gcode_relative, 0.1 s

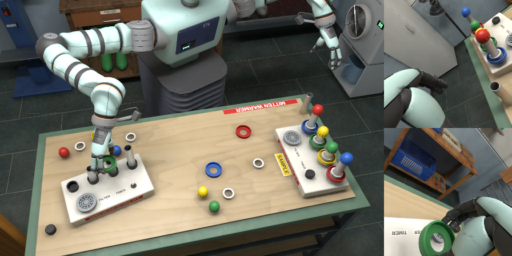R 471 -531 1021, 1 -4 -100, 63 -78 4, 49, tips 12 7 105, 20 68 106, 6 68 105. L 514 270 1072, 0 0 -100, -100 0 0, 81, tips 13 10 103, 18 -89 104, 3 -90 105. Base. Camera 1020 -585 1806, -52 33 -79, 53 85 0

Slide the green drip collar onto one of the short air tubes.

T1 G91 G1 X-11.5 Y-14.3 Z-3.7 A-0.2 B-0.2 C-1.0 S33.9
